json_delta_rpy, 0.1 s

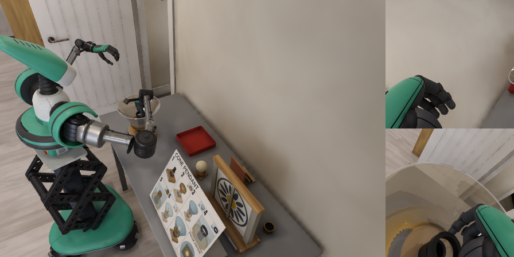R 435 -83 166, -1 1 -100, 30 95 1, 32, tips 15 14 124, 15 77 125, 6 45 62, -10 43 55, -22 42 51. L 508 263 338, 37 -52 -77, -45 63 -63, 35, tips 15 -22 124, 21 -72 125, 4 -72 125, -12 -72 121, -28 -75 109. Base. Camera -212 -1158 1141, 53 53 -66, 72 -70 2

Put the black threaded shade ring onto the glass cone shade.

{"right": {"position": {"x": -1.3, "y": 0.1, "z": -2.5}, "grip": 0.18}}
